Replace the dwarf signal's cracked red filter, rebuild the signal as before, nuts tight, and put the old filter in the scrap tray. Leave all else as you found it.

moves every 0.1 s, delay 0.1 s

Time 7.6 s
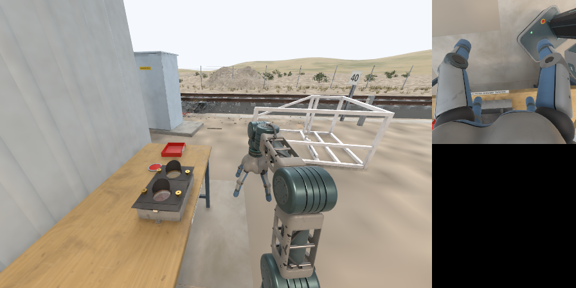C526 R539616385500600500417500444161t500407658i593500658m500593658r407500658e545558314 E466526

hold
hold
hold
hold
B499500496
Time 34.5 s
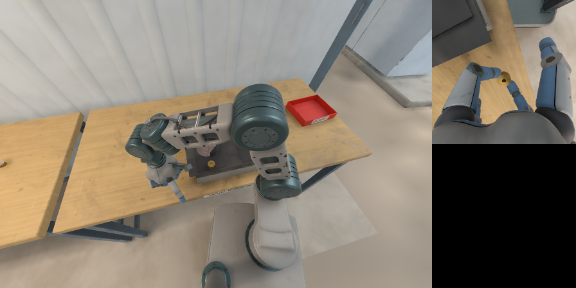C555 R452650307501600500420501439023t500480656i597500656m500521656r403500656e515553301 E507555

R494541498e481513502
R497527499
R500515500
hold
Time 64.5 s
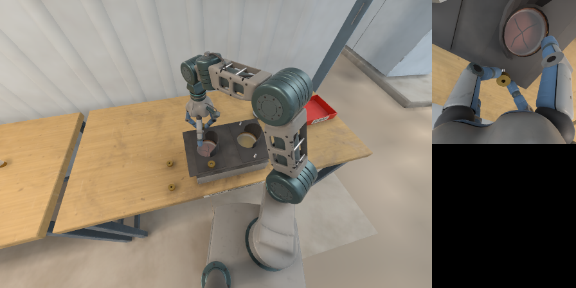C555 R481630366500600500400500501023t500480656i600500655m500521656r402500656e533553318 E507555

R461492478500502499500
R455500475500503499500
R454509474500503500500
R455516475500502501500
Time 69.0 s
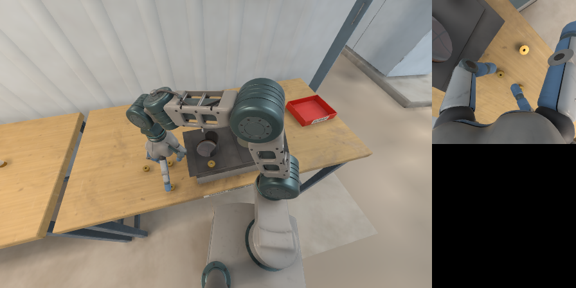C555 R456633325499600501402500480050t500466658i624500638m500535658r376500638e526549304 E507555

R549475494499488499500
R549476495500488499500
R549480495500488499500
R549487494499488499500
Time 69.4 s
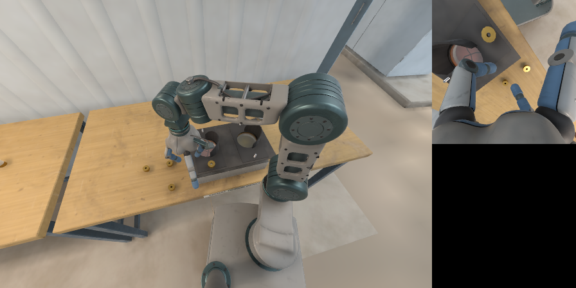C555 R477623323499600501407500464050t500466658i624500638m500535658r376500638e547545299 E507555

R543498495499490499500
R533506496500492499500
R518506498500495499500
hold
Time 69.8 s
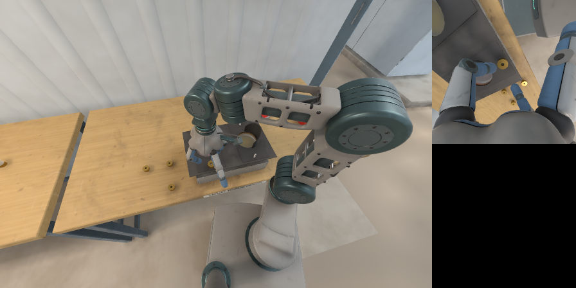C555 R493622321499600501413500452050t500466658i624500638m500535658r376500638e560545294 E507555

hold
hold
R500514501
R500527501
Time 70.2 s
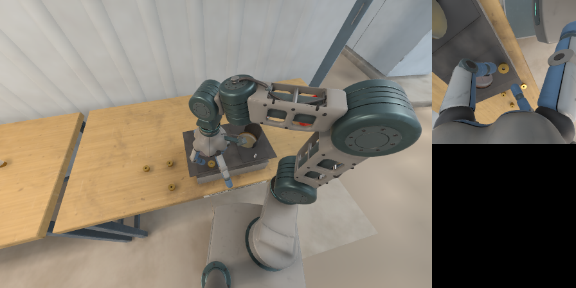C555 R494623321500600501413500451050t500466658i624500638m500535658r376500638e559545294 E507555

R500532501
R497528500
R482517500
R466506500
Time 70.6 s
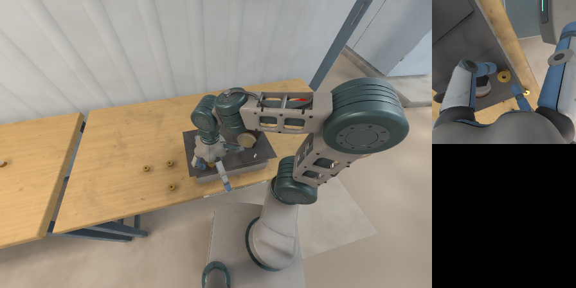C555 R492635321500600500413500451050t500466658i624500638m500535658r376500638e553545297 E508555

R465500497
R474500490
R490500482t500506498
R505499479
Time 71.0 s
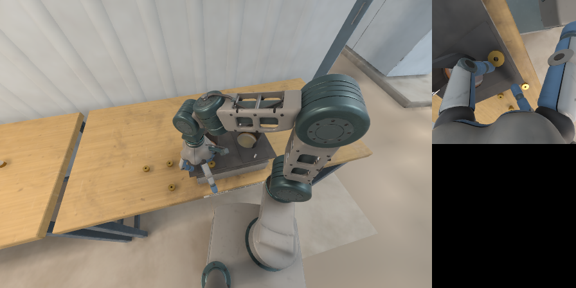C555 R480636319500600501413501451052t500464658i624500638m500535658r376500638e545546299 E507555

R519499482t500502499
R529500488
R531501499t500494502
R527501509t500489504
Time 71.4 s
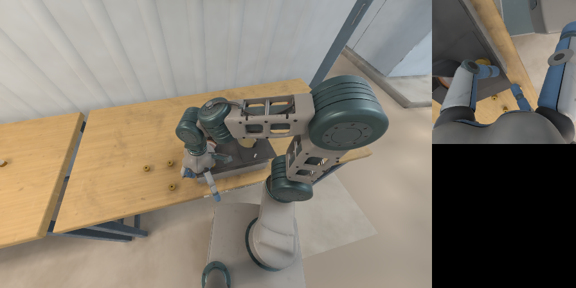C555 R487636313500600501413500450040t500476654i624500638m500535658r376500638e554545296 E507555

R513501519t500487504
R498500521t500490503
R483500517t500497501
R474499511t500501500
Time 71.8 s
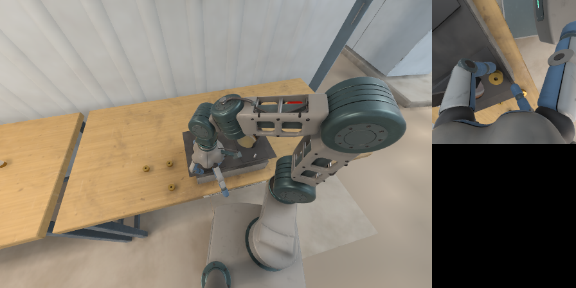C555 R490636319500600500413500451054t500462658i624500638m500535658r376500638e552545297 E507555

R473499501t500505499
R476499491t500508498
R490500482t500509498
R505500479t500506498
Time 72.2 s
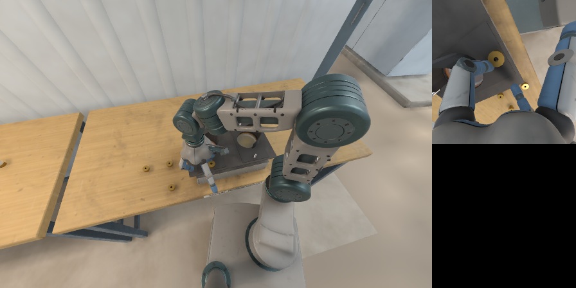C555 R480636319500600500413500451052t500464658i624500638m500535658r376500638e545546299 E507555

R520500482
R529500488
R531501498t500494502
R527501509t500489504
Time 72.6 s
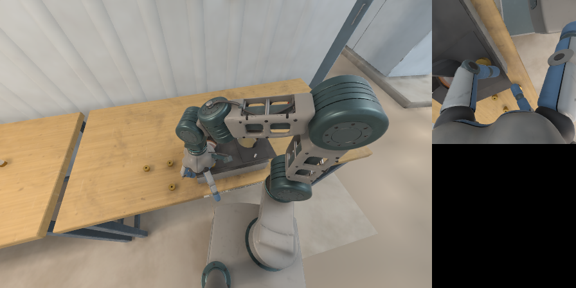C555 R487635313500600501413500450040t500476654i624500638m500535658r376500638e555545296 E508555

R513501518t500487504
R498501521t500489503
R482500517t500495501
R474500511t500499500
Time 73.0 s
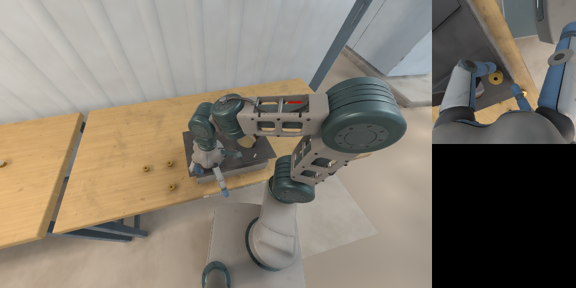C555 R490636319500600500413500451054t500462658i624500638m500535658r376500638e552545297 E507555

R473500501t500503499
R477499491t500507499
R490499482t500508499
R505500479t500507499
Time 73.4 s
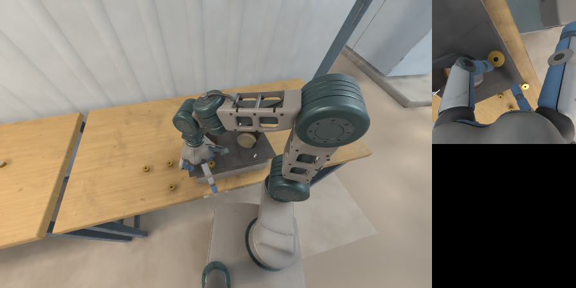C555 R480636319500600500413500451054t500462658i624500638m500535658r376500638e545545299 E507555

R520500481t500504499
R530500487
R532501498t500494502
R527502509t500489503
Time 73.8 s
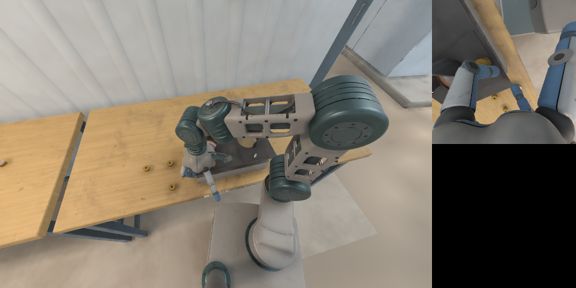C555 R487635313500600501413500450040t500477654i624500638m500535658r376500638e555545296 E508555

R513502518t500486504
R498501521t500488503
R483500517t500493502
R475500511t500497501
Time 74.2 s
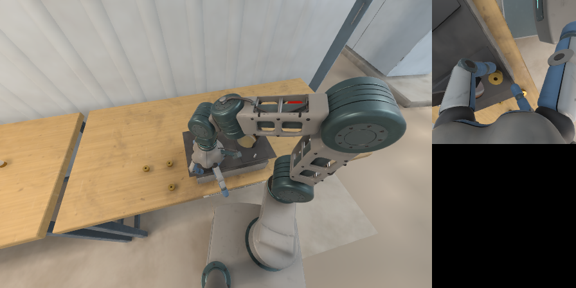C555 R490636319500600500413500451054t500462658i624500638m500535658r376500638e552545297 E507555

R473500501t500501500
R477500491t500505499
R491499482t500507498
R505499479t500507498
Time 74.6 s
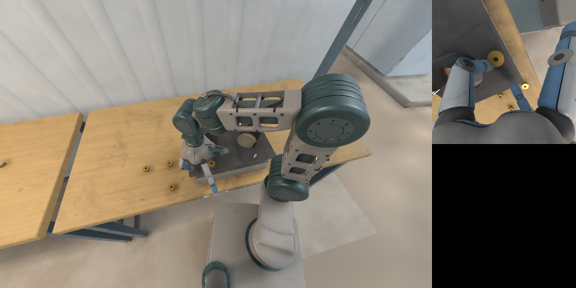C555 R480636319500600500413500451057t500460659i624500638m500535658r376500638e545545299 E507555

R521500481t500505499
R531501486
R533501498t500494502
R527502509t500489503
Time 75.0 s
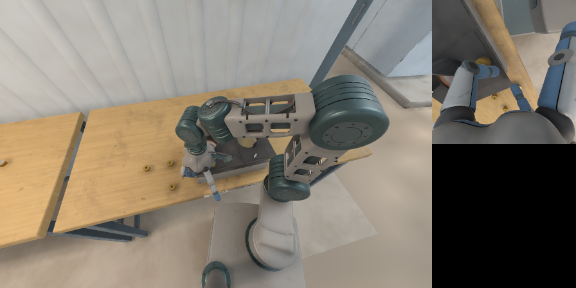C555 R487635313500600501413500450040t500476654i624500638m500535658r376500638e555545297 E507555

R513502519t500486504
R500501521t500489503
R496500513t500494502
Rt500501500
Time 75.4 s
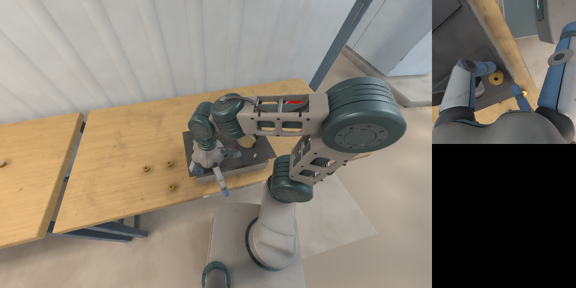C555 R491635319500600500413500451054t500462658i624500638m500535658r376500638e555545296 E507555

Rt500504499
hold
R497500500
R487500504
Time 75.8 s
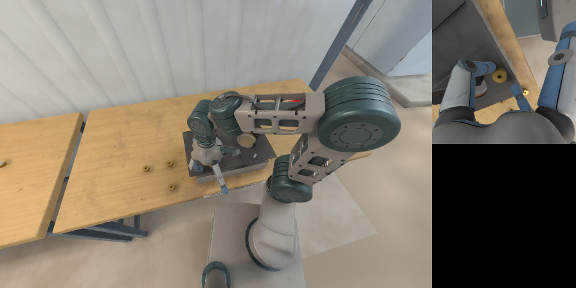C555 R491635320500600500413500451052t500464658i624500638m500535658r376500638e554545296 E507555

R476500506t500502500
R472500500t500504499
R476500490t500507498
R490500482t500508498
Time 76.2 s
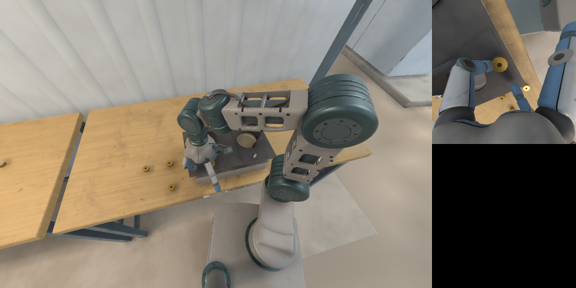C555 R482635320500600500413500451054t500462658i624500638m500535658r376500638e546545298 E507555

R504500479t500506498
R519500483
R528501489t500498501
R530501499t500494503
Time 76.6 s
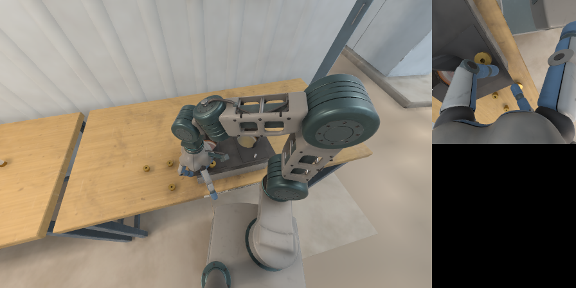C555 R483635314500600501413500450042t500474655i624500638m500535658r376500638e549545298 E507555

R526502509t500489504
R511501517t500491503
R499500519t500494501
R500500516t500499500
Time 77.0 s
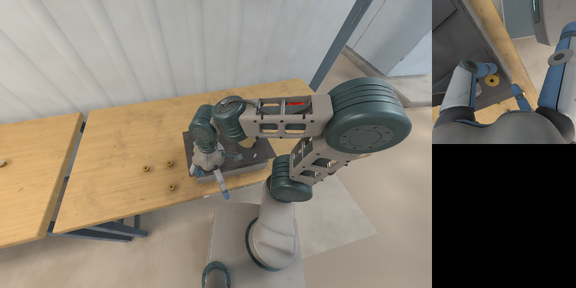C555 R492635316500600501413500451050t500466658i624500638m500535658r376500638e556545295 E507555

R508500510
R509500504
Rt500501500
hold
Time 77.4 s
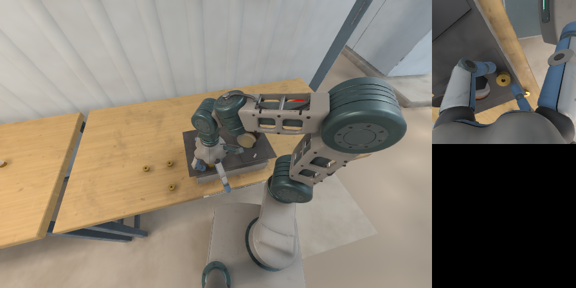C555 R494635321500600500413500451052t500465658i624500638m500535658r376500638e556545296 E507555

Rt500507500m500493500
Rt500513500m500487500
Rt500513500m500487500
Rt500504499m500495498
